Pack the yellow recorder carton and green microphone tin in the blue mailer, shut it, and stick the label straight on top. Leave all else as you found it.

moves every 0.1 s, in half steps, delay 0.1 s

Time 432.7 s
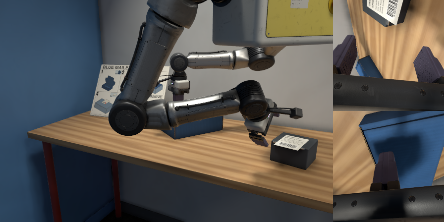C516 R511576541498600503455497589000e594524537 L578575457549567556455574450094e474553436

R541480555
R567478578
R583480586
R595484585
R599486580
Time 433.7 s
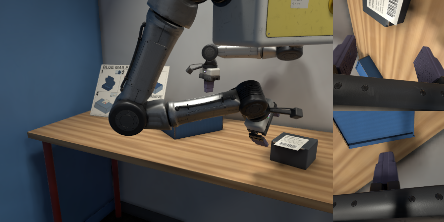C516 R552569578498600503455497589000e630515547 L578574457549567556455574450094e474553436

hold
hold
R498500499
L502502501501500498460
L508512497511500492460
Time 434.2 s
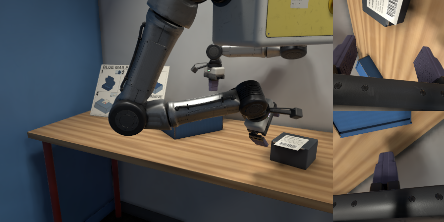C516 R555568580498600503455497589000e630515548 L578575457549567556455574450094e474553435

L516524494520500481460
L527536490531500473500
L535544488538500467500e511512448
L542550491539500465460e529518458
L549550499535502468460e546522478
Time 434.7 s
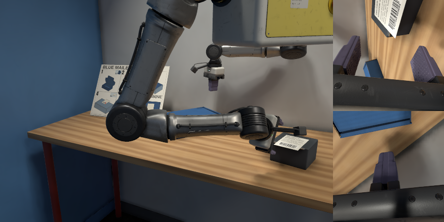C516 R555568580498600503455497589000e630515548 L584583455561539570474592471073e477556424

L547536513525502476461
L540518528513502486460
L531508532504500495460
L527504528501500498460
L515502516500500500467
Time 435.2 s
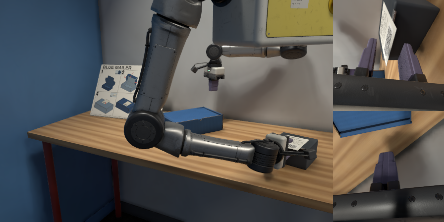C516 R555568580498600503455497589000e630515548 L595590461566517574489599487028e487559427

L504502506
hold
hold
hold
hold
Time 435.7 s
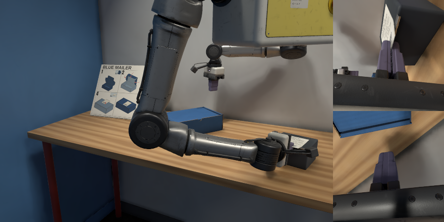C516 R554568580498600503455497589000e630515548 L597590462566516574489599488000e488559428

L493496492
L487484485
L483464481e475492492
L484448483e476492495
L488434492500498500500e478492490
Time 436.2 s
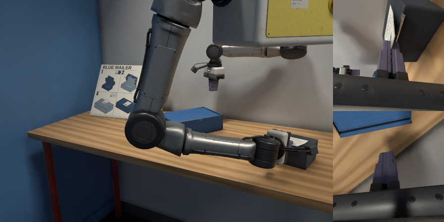C516 R554569580498600503455497589000e630515548 L594584459566517573489599487000e483558426

L487428500500494500500e484494488
L473436538500476500500e495500491
L459448582500460500500e506504496
L442466603501454498500e506502501
L424482604501452498500e497498501
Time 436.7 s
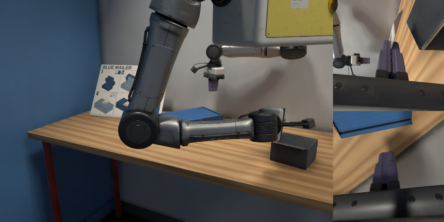C516 R555568580498600503455497589000e630515548 L586568470549518585491598485000e482558424

L408498596500452500500e490496502
L400504590502454501500e486494502
L397510586502456501500e483494503
L395516581500456500500e484492506
L395518581500458500500e488494512
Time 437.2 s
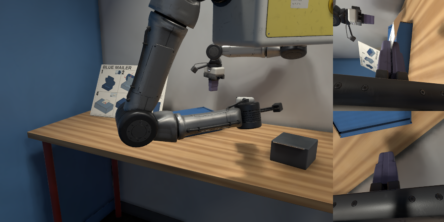C516 R555568580498600503455497589000e630515548 L560568495509517598498598483000e478556425

L400518585500460500500e491494518
L410518592500462500500e502496529
R496500498 L422514600500466500500e511498543
R477502489 L438512608500468500500e524502556
R451504477 L452510615500470500500e539502567
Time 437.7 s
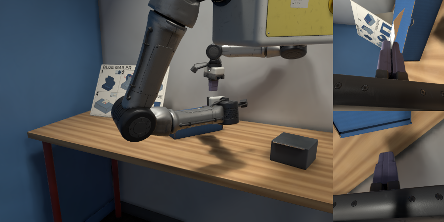C516 R554569580498600503456497589000e629515548 L536572520475517595504598483000e479555435

R424504464 L470506619500474500500e552500578
R411502458 L486504617500478500500e556496582
R424498464e435500498 L494506597500486500500e549492570
R447494472 L497510572498492499500e536490550
R472494484 L500508538
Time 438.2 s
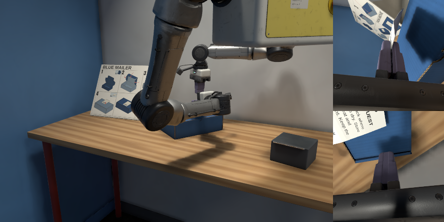C516 R534569570499600503455497589000e613516547 L529574549457517589507599485000e492554454

L501504512500500500500
L503502499
hold
hold
hold
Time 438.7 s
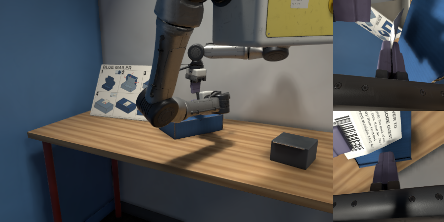C516 R532568569498600503455497589000e612516547 L530575552456517588508598484000e492553455

R481520498 L501524498
R462542495 L503548499
R455558492 L503552495
R461566495 L503542493
R475566497 L504524495
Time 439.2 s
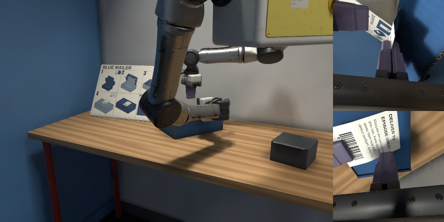C516 R526576568498600503455497589000e604519544 L530583552456517588507599484000e495554454

R487560498500500500500 L501510498
R496548500
R500536500 L500500500500500500514
R500520500
R500510500
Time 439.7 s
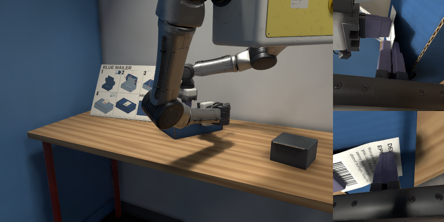C516 R522591568499600502456497590000e596524538 L530586551456517588507599485000e496555454

hold
hold
hold
hold
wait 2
L508498477
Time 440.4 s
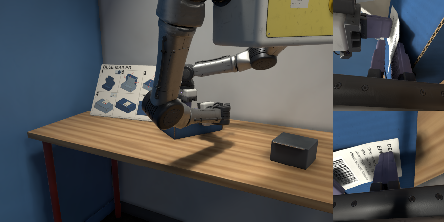C516 R522591568499600503456497590000e596524538 L531586551456517588508599485015e496555454

L519496456
R501510498 L527496444e496510471
R502508496 L526490446500500500540
R503498493 L521468457500500500540
R507486486 L515444469500500500540
